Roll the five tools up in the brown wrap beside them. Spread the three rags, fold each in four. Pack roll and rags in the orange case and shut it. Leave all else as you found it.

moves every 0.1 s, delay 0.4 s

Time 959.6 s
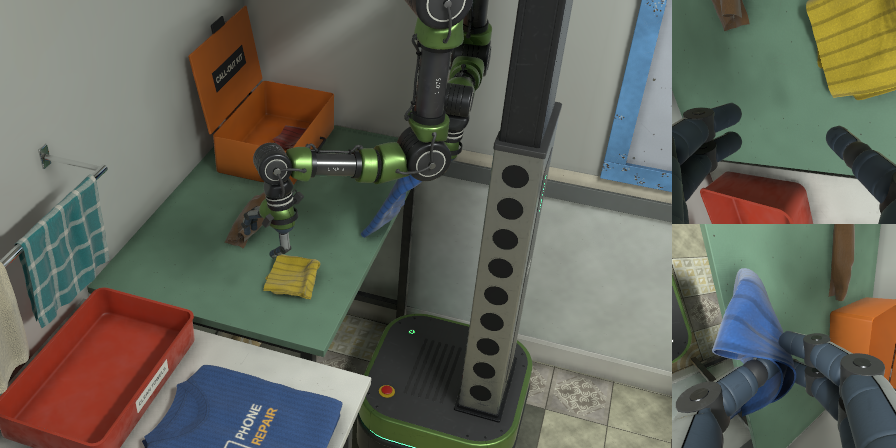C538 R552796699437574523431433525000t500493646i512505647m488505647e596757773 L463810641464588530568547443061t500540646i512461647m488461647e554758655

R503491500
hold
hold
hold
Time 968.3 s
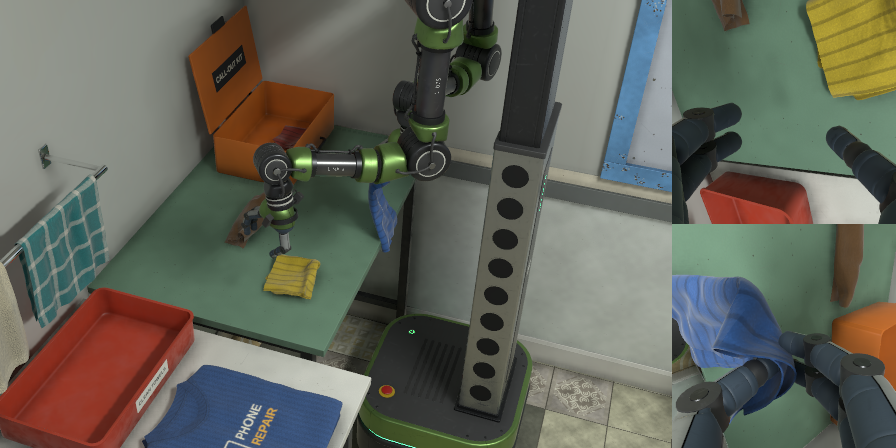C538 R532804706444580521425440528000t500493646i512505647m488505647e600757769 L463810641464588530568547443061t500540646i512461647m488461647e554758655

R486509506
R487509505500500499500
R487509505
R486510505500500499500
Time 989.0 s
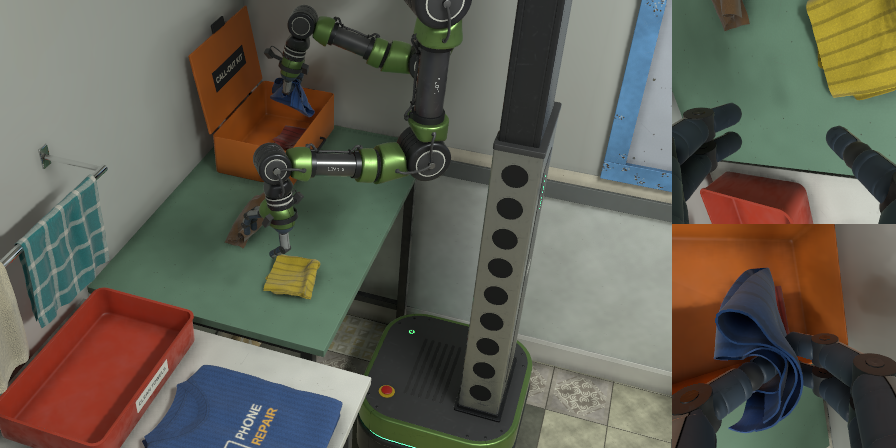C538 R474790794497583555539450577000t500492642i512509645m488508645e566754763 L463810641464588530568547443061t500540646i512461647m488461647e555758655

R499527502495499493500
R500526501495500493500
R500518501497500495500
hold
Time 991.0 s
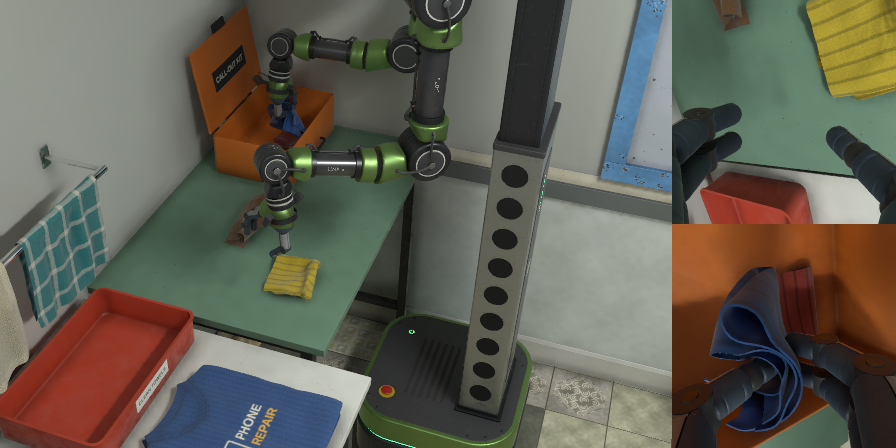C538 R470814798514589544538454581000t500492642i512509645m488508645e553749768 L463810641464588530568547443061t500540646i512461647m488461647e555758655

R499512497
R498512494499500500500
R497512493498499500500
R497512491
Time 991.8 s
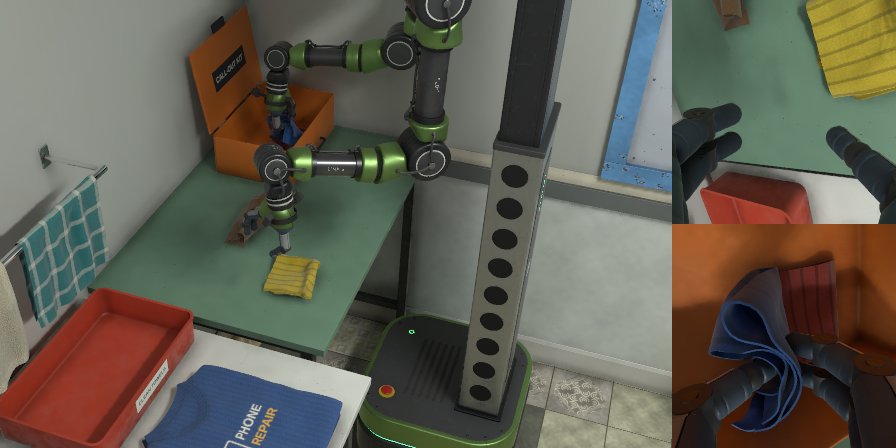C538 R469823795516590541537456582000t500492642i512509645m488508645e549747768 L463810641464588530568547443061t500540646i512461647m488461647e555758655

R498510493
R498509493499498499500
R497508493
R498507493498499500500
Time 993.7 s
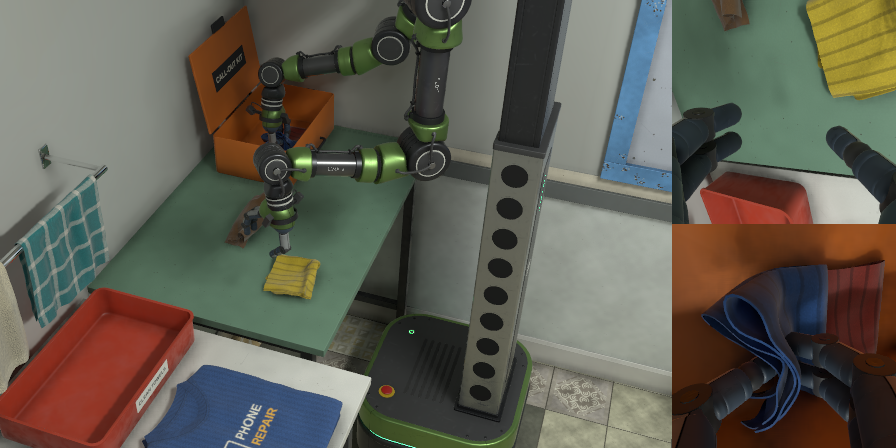C538 R466832789515591539533458584000t500492642i512509645m488508645e542743767 L463810641464588530568547443061t500540646i512461647m488461647e555758655

R498506494
R499506494
R499507494499500500500
R499507494
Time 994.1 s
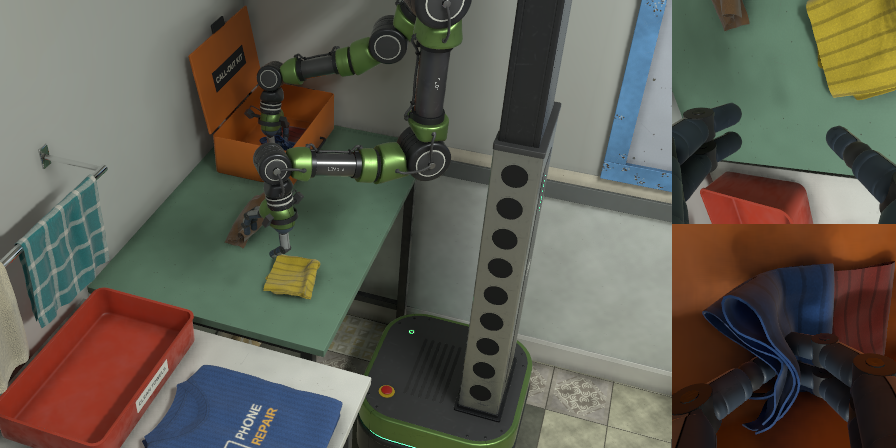C538 R465835787515591539532458585000t500492642i512509645m488508645e540742767 L463810641464588530568547443061t500540646i512461647m488461647e555758655

R498506495
R499505496
hold
hold
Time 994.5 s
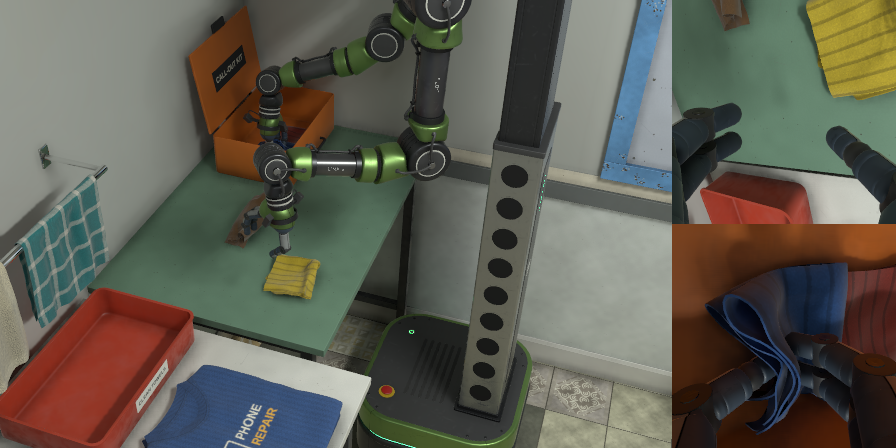C538 R464837784514591539532459585000t500492642i512509645m488508645e537740767 L463810641464588530568547443061t500540646i512461647m488461647e555758655

hold
hold
hold
Rt500512494i500489496m500490496
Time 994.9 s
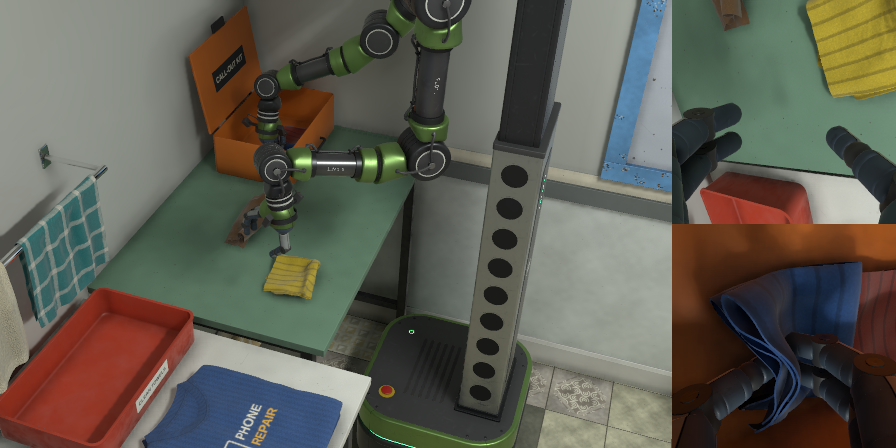C538 R463839783514591538532459586000t500492642i512509645m488508645e535738766 L463810641464588530568547443061t500540646i512461647m488461647e555758655

Rt500505498i500496498m500496498
Rt500495502i500503501m500504501
Rt500492503i500506502m500507502
Rt500492503i500506502m500507502
Ri500504501m500504501
R501500500t500496500i500505500m500504500
Ri500503500
hold
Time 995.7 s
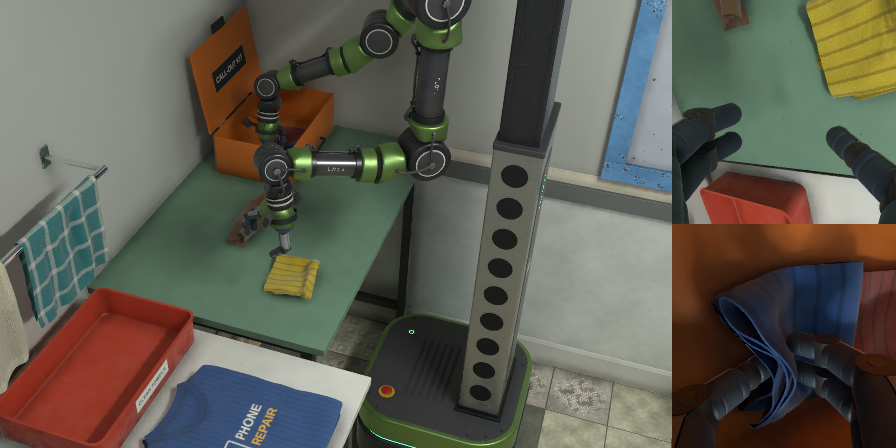C538 R463839783514591538532459586006t500488644i512511646m488511646e535738766 L463810641464588530568547443061t500540646i512461647m488461647e555758655

Ri500501500
Rt500497500i500504500m500503500
hold
hold
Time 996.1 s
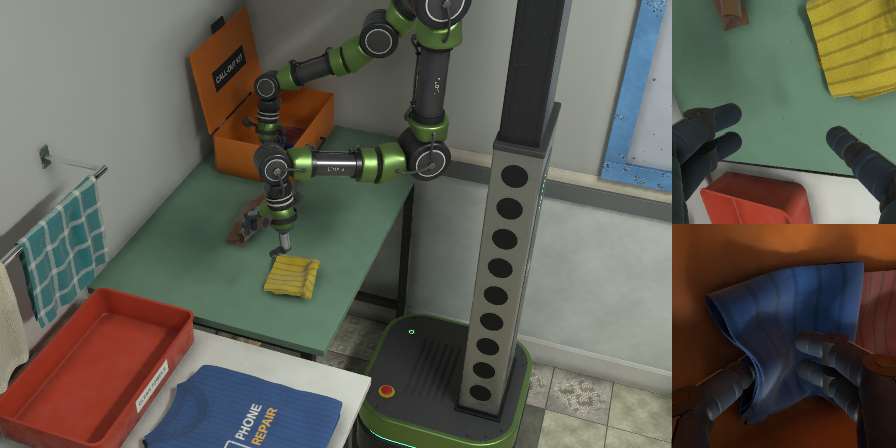C538 R463839783514591538532459586018t500482645i512517647m488517646e535738767 L463810641464588530568547443061t500540646i512461647m488461647e555758655

Ri500501500
Rt500496500i500503500m500504500
hold
hold
Rt500499500
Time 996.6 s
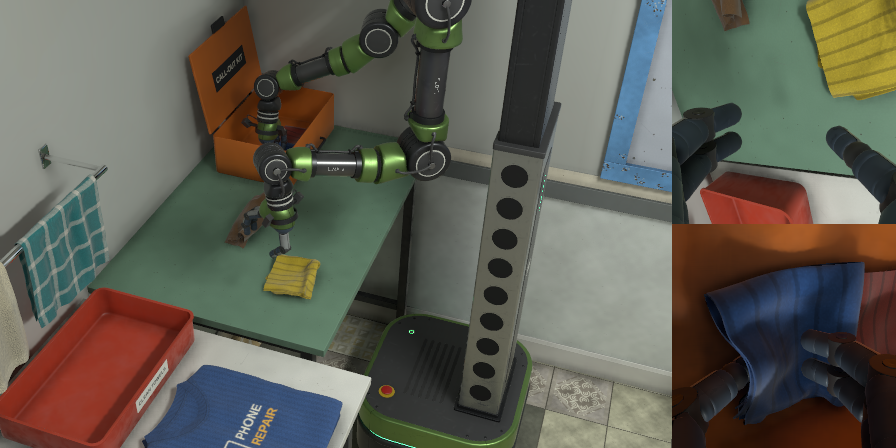C538 R463839783514591538532459586025t500479645i512521647m488520646e535738767 L463810641464588530568547443061t500540646i512461647m488461647e555758655

Rt500497500i500503500m500503500
R502500500
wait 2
Rt500497500i500504500m500504500
hold
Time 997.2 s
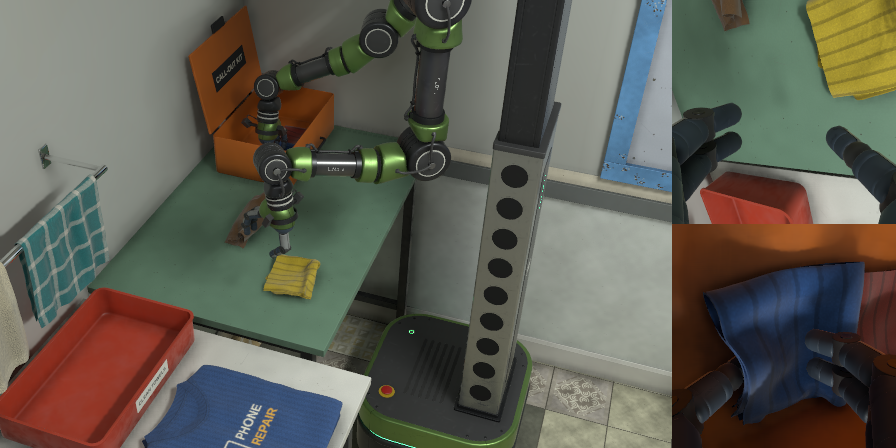C538 R463839783514591538532459586033t500474645i512524647m488524646e535738767 L463810641464588530568547443061t500540646i512461647m488461647e555758655

hold
Rm500501500
R501498500t500497500i500503500m500503500
Rt500497500
R501497500t500494500i500505500m500505500
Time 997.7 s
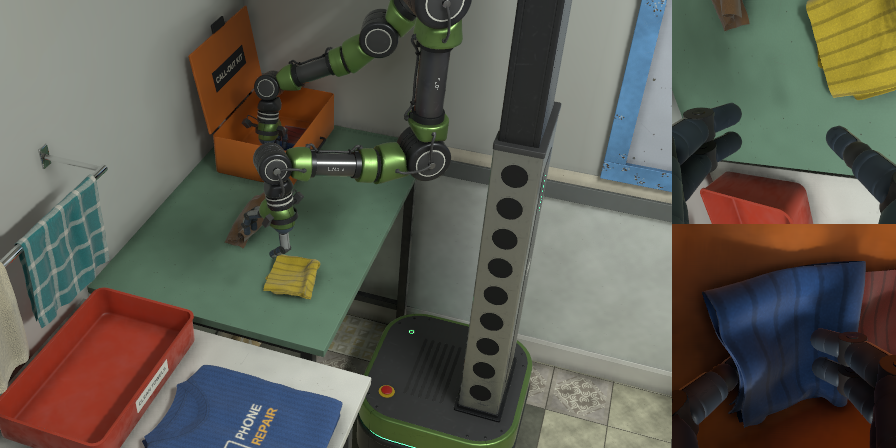C538 R463840783514591538532459586041t500470645i512528647m488529647e535738767 L463810641464588530568547443061t500540646i512461647m488461647e555758655

Rm500504500
R502497500t500494500i500506500m500506500
hold
R502497500t500495500i500506500m500506500
R501497501t500496500
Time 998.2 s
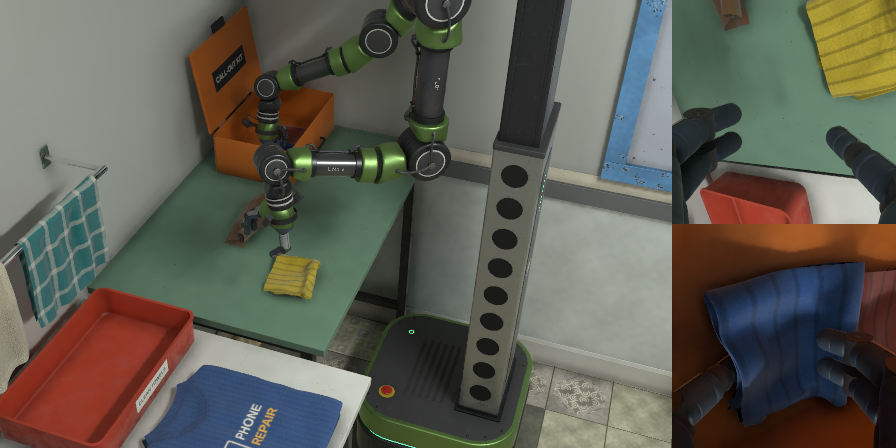C538 R463839783514591538532459586049t500466645i512532647m488532647e535738766 L463810641464588530568547443061t500540646i512461647m488461647e555758655

Rt500494500i500506500m500506500
R501497500
R501497500t500494500i500506500m500506500
R501497500
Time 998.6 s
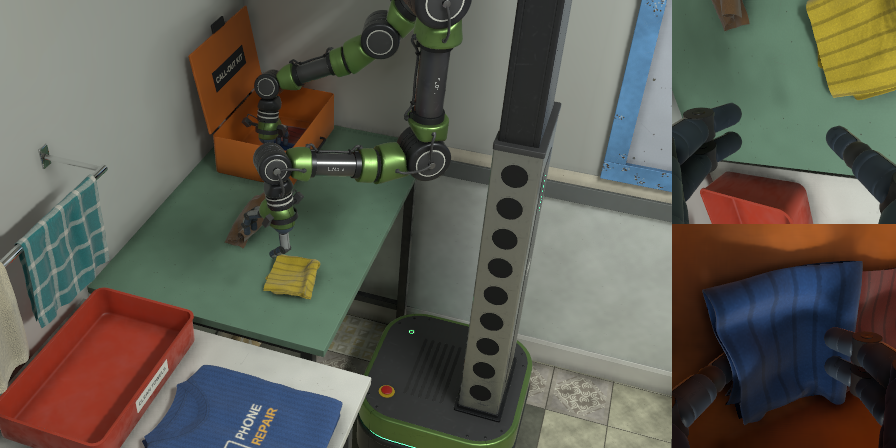C538 R463839783514591538532459586062t500460645i512539647m488539647e536739766 L463810641464588530568547443061t500540646i512461647m488461647e555758655

Rt500495500i500506500m500506500
R502498500t500496500
R502497500t500494500i500506499m500506500
Rt500496500
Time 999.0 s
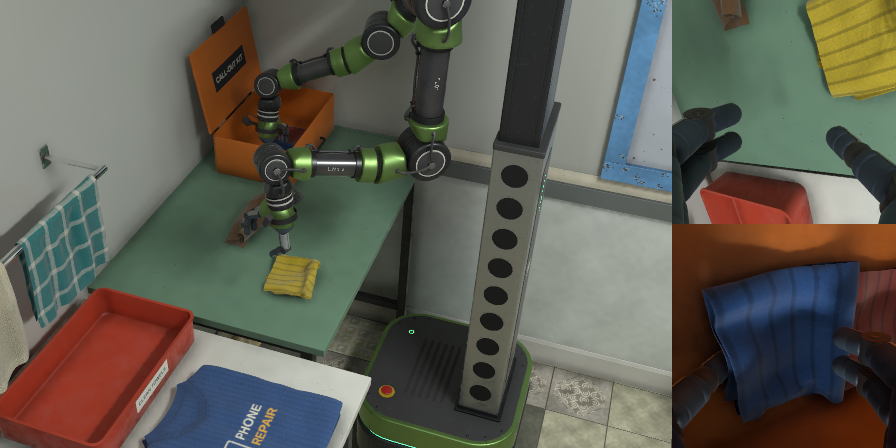C538 R463838783514591538532459586075t500453646i512545647m488545647e536739766 L463810641464588530568547443061t500540646i512461647m488461647e555758655

R501495500
R501491500i500501500
R502486500
R502483500
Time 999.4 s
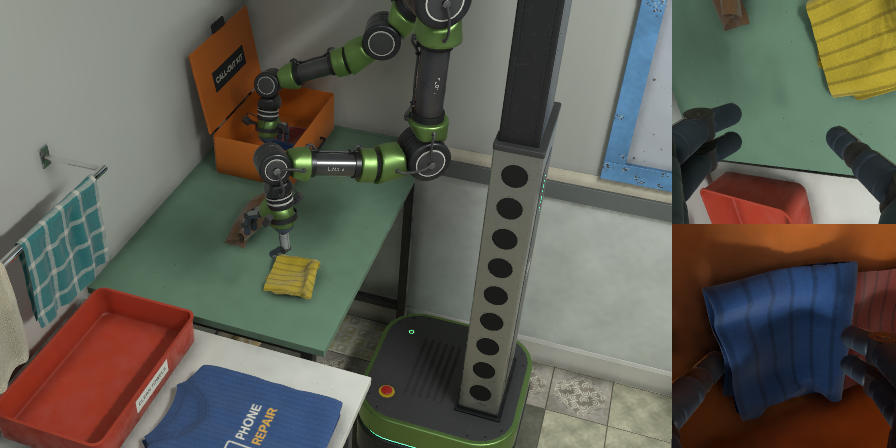C538 R463837783514591538532459586084t500449646i512550647m488550647e537739766 L463810641464588530568547443061t500540646i512461647m488461647e555758655

R502481500
R503480500
R503479500
R504478499
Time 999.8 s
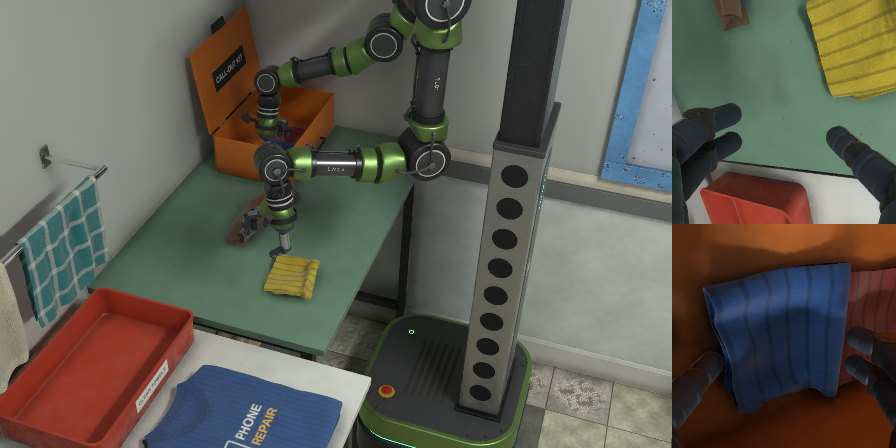C538 R463835783514591538532459586089t500446646i512553646m488553647e539741766 L463810641464588530568547443061t500540646i512461647m488461647e555758655

R504477499501500501500
R504477499
R505477499501500501500
R505476499502500501500
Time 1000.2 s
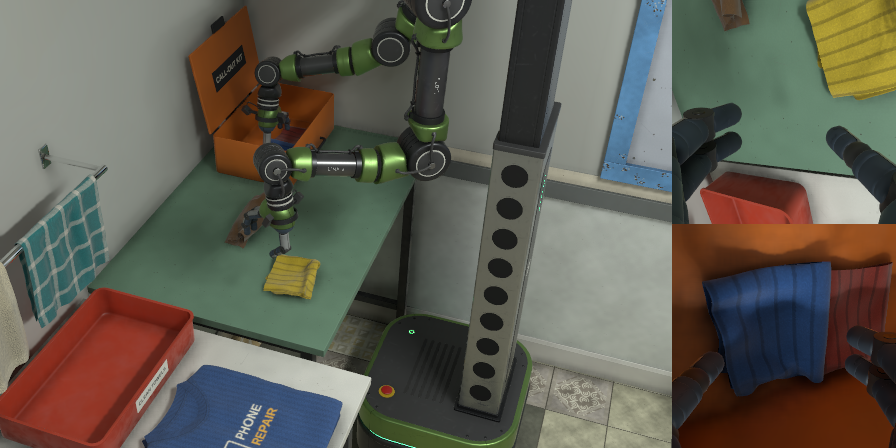C538 R463828783514591538532459586089t500446646i512553646m488553647e543744765 L463810641464588530568547443061t500540646i512461647m488461647e555758655

R506477499502500502500
R506477498
R506478498501500502500
R506479498502499502500
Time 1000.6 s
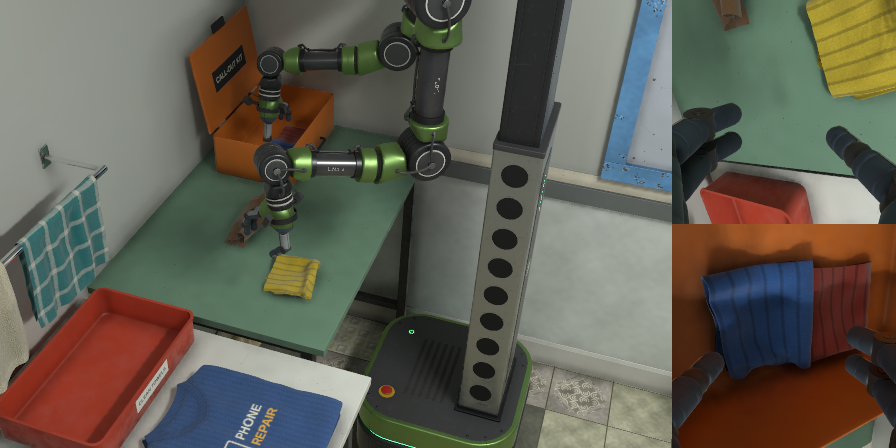C538 R464820782513591539532459585089t500446646i512553646m488553647e547746765 L463810641464588530568547443061t500540646i512461647m488461647e555758655

R506480498
R506481497502498501500
R505482497502498502500
R506484497502498502500
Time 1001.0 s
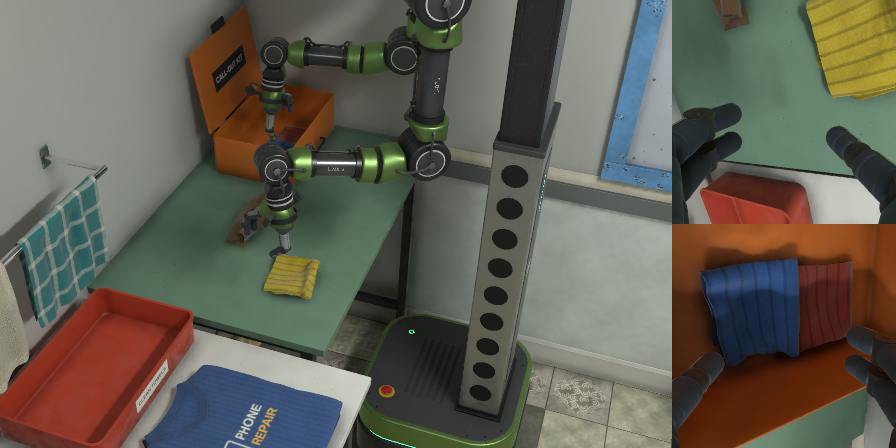C538 R466812782511591541533458585089t500446646i512553646m488553647e552748764 L463810641464588530568547443061t500540646i512461647m488461647e555758655

R505488497
hold
R502497500
hold
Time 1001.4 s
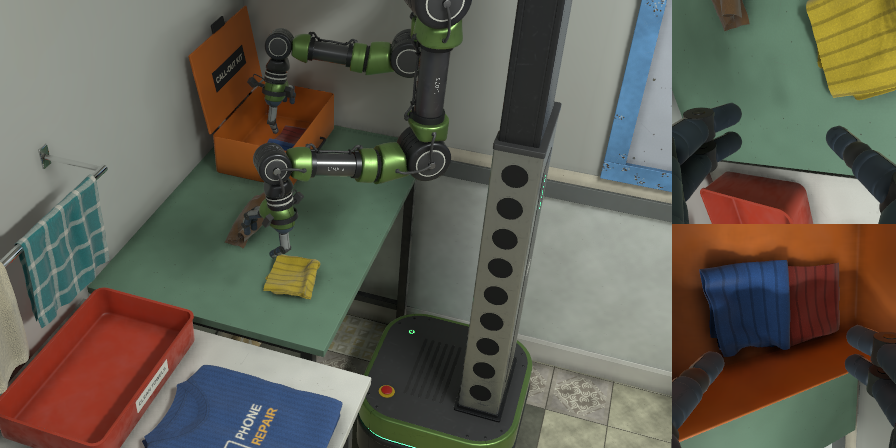C538 R468805781508590543532457584089t500446646i512553646m488553647e555750763 L463810641464588530568547443061t500540646i512461647m488461647e555758655

hold
hold
R501499500 L502501498500504500500t500495500i500505500m500505500
L502504496500508501500
